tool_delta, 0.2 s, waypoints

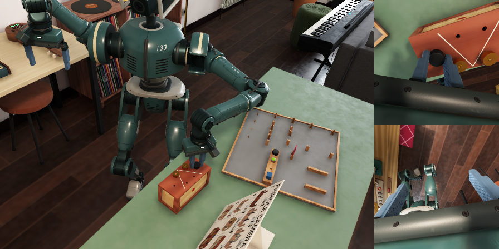R -426 581 950, 0 100 0, -99 0 11, 110. L 95 868 786, 0 100 0, -94 0 -34, 26. Base. Camera 976, 5 65 76, 100 -7 0

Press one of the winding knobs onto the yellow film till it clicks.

R503499500500500500500 L500500520500499500475 B500500500
